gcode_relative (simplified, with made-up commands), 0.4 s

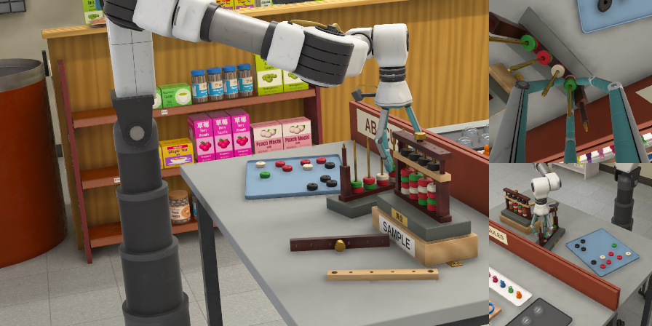R 590 -110 930, 0 0 -100, 83 56 0, 25, tips 0 -20 199, 16 10 200, -15 8 199. Base. Camera -76 -1769 1468, 18 95 -28, 98 -20 -8

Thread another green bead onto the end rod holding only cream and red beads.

G91 G1 X0.4 Y0.4 Z14.6 A0.0 B0.0 C0.0 S33.3
M100 (thumb) 0.0 -6.1 0.2
M100 (index) 5.8 3.2 0.0
M100 (middle) -6.2 3.5 0.3
